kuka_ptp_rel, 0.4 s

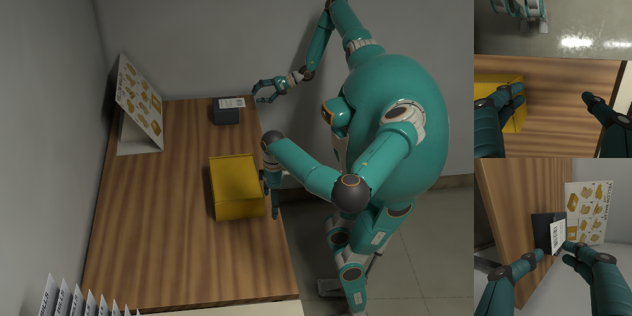R joints 8 105 -65 115 -71 -46 163, 360 -518 104, 91 2 -40, 40 1 91, 28, tips 0 -23 146, 12 22 147, -12 22 147. L joints 73 71 -65 119 87 -86 -25, 389 230 167, 0 0 -100, -1 100 0, 90, tips 0 54 146, 12 -53 146, -12 -53 147. Torso joints 483. Base. Camera 548 1348 1238, -4 -78 -62, -100 7 -3

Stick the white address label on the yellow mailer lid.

R: PTP_REL {A1 -2.55, A2 -8.63, A3 5.66, A4 -7.16, A5 -3.99, A6 -1.56, A7 0.08}
R: GRIP(28.4)
L: PTP_REL {A1 0.16, A2 0.18, A3 0.13, A4 0.21, A5 0.07, A6 -0.05, A7 0.09}
L: GRIP(90.2)
